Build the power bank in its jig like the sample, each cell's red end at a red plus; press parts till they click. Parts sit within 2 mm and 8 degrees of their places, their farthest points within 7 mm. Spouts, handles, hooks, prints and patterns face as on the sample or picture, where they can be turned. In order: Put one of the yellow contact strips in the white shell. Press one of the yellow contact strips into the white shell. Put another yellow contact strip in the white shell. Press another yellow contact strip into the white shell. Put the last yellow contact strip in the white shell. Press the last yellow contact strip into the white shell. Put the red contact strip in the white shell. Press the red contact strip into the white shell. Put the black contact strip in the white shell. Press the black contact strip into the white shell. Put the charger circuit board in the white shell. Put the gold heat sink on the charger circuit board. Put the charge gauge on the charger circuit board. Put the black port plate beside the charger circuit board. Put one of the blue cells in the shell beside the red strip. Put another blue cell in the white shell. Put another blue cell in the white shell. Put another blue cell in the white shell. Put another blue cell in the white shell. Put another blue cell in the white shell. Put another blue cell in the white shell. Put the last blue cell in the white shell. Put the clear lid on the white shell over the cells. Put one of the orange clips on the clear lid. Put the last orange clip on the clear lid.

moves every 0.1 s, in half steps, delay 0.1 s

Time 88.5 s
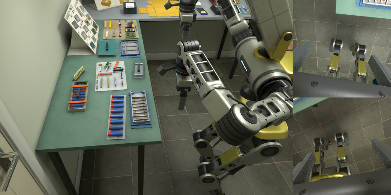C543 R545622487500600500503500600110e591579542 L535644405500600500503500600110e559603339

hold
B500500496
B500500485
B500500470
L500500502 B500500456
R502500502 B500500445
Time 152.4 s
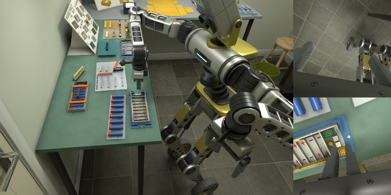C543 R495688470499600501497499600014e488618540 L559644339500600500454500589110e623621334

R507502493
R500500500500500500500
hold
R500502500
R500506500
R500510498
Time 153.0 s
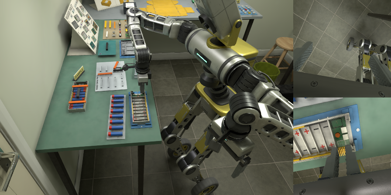C543 R498689467500600500489500599014e486618536 L559644339500600500454500589110e623621334

R498516498
R498520500
R500522500
R500518500
R500510500
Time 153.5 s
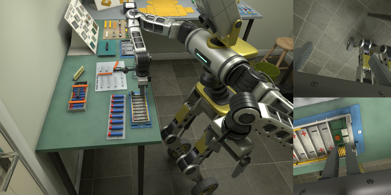C543 R498694467500600500489500599014e486620535 L559644339500600500454500589110e623621334

hold
hold
R500500500500500500510
R500500500500500500505
R500500500500500500476
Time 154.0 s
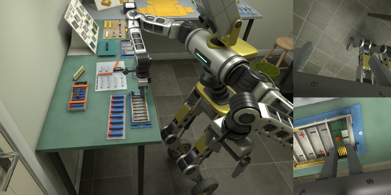C543 R498695467500600500489500599024e486621535 L559644339500600500454500589110e623621334

hold
R502500500
hold
R500502500
R500508500
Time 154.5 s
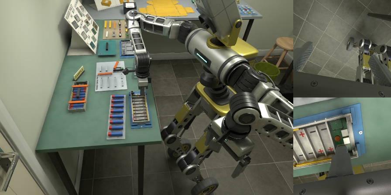C543 R498695467500600500489500599000e485621535 L559644339500600500454500589110e623621334

R500516500
R500520500
R500526502
R500528502
hold
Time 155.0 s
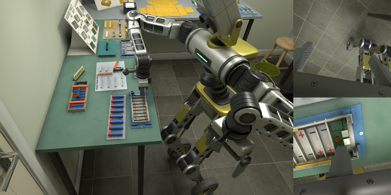C543 R498696467499600500489500599000e485622535 L559644339500600500454500589110e623621334

hold
R502508502
R500488502
R497464506500504500500
R492448517500510502528
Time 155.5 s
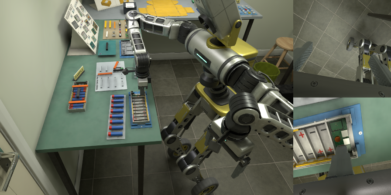C543 R498694467500600500490500599000e486621535 L559644339500600500454500589110e623621334

R474462549500532500500e531482560
R456484581500556500500e552496591
R448498599500566500500e567508601
R448502603500566500500
R446502602500568500500
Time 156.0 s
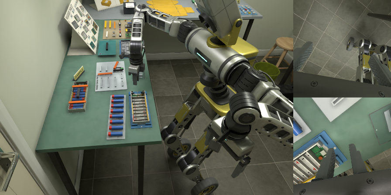C543 R488687486500600500532500595028e497619553 L559644339500600500454500589110e623620334

R444502602500568500500
R446502600502566500500
R446502600502566500500
R446504600500566500500
R450504597500560500500
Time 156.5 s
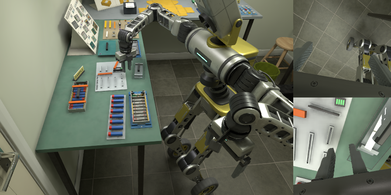C543 R473688514500600500583500556028e515623570 L559644339500600500454500589110e623621334

R459504578502546500500
R469504555502530502500
R485504528502514502500
R495502509
hold
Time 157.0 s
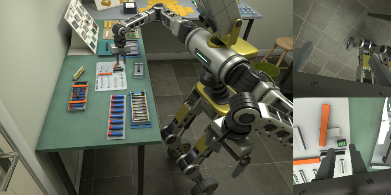C543 R465689530500600500596500528028e522624574 L559644339500600500454500589110e623621334

R500500498500500500500
R500504498
R500522500
R500538500
R500538500
R500530500
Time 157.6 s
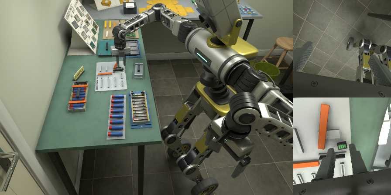C543 R465693529500600500596500528028e521624573 L559644339500600500454500589110e623621334

R500516500
hold
hold
R500500500500500500472
hold
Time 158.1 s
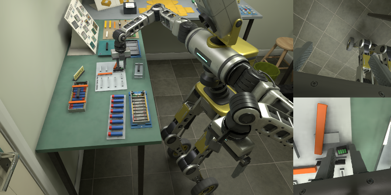C543 R465697530500600500596500528019e520625573 L559644339500600500454500589110e623621334

hold
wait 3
R500490500
R500476500
R500458498
R503448488500494500500
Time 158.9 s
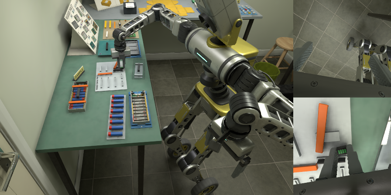C543 R465695529500600500596500528019e521625573 L559644339500600500454500589110e623621334

R515456456500470500500
R527472423500446500500
R532488401500434500500
R535498393500428498500e442486463 Le500502500
R537502394500426498500e435480452
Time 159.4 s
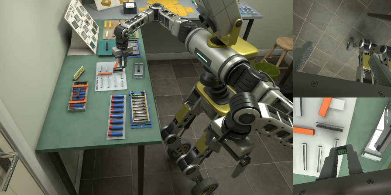C543 R470685514499600500581501559019e516623570 L559644339500600500454500589110e623621334

R537500394500426500500
R539504392498426500500
R537504392498428500500
R537508394500434500500
R534512399500444500500
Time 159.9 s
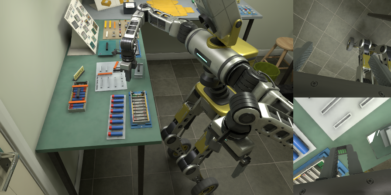C543 R480686485500600500523500597019e497619554 L559644339500600500454500589110e623621334

R528516419498460498500
R519516442498476498500e472498446
R510508471498488500500
R503502490
hold
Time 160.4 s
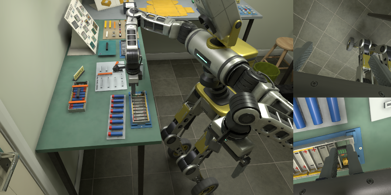C543 R487689466500600500489500599019e486618536 L559644339500600500454500589110e623621334

hold
R498504502500502500500
R498510502
R500514500
R500516500
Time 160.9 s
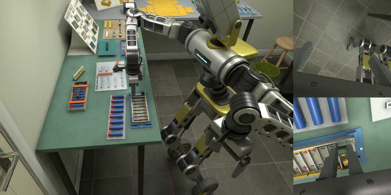C543 R487691466500600500490500599019e486619536 L559644339500600500454500589110e623621334

R500516500
R500512500
R500506500
R500502500
hold
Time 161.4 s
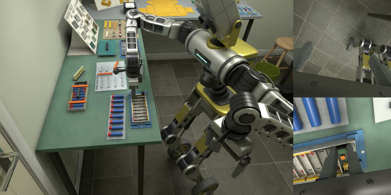C543 R487694466500600500490500599019e486620535 L559644339500600500454500589110e623621334

hold
R500500500500500500510
R500500500500500500505
hold
hold
R500500500500500500476
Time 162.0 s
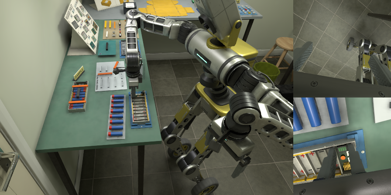C543 R487694465500600500490500599024e486620535 L559644339500600500454500589110e623621334

R504500500
R504504500
R502510500
R500514500
R500516500
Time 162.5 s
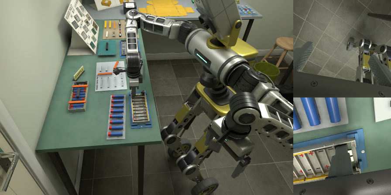C543 R487695466500600500490500599000e486621535 L559644339500600500454500589110e623621334

R500516500
R500524500
R500524500
hold
hold
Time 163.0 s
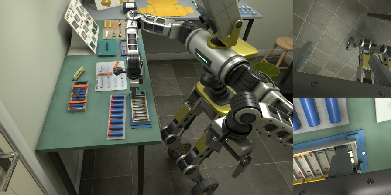C543 R487696465499600500490500599000e485621535 L559644339500600500454500589110e623621334

hold
R500508500
R500488502
R497462510
R489444523500500500514
R471460559e531482558
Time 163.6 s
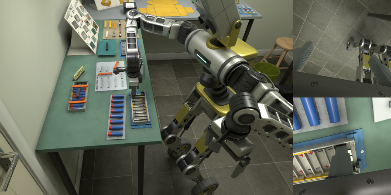C543 R487692466500600500490500599000e486620537 L559644339500600500454500589110e623622334

R452488595500498500500e552496591
R446502614e563508594
R446504616500498500500
R444504614502498500500
R444504614502496500500
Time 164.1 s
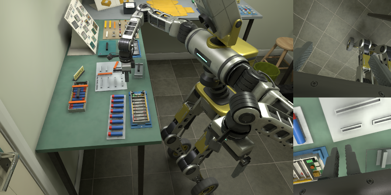C543 R475688491500600499488501599014e500620558 L559644339500600500454500589110e623621334

R446504612
R449502605
R460502582
R473502555500498502500
R487500527
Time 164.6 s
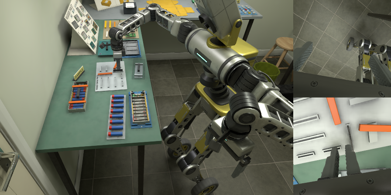C543 R462689520501600500487501599014e513623569 L559644339500600500454500589110e623621334

hold
R498500500502500500500
hold
R500504498
R502518498
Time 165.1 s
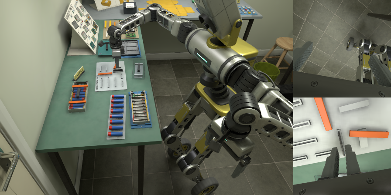C543 R460689523500600500486500599014e515623569 L559644339500600500454500589110e623621334

R502534498
R500534498
R500524500
R500514500
hold
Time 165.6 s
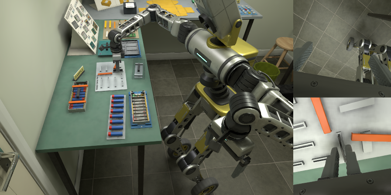C543 R460695523500600500486500599014e513624569 L559644339500600500454500589110e623621334

hold
R500498500500500500486
hold
R500500500
hold
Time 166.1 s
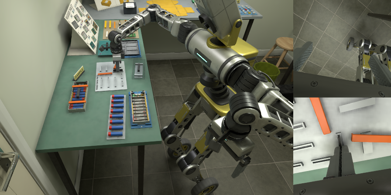C543 R460696523500600500486500599002e513624569 L559644339500600500454500589110e623621334

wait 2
R500490500
R500476500
R502456496
R508444487
R530454455
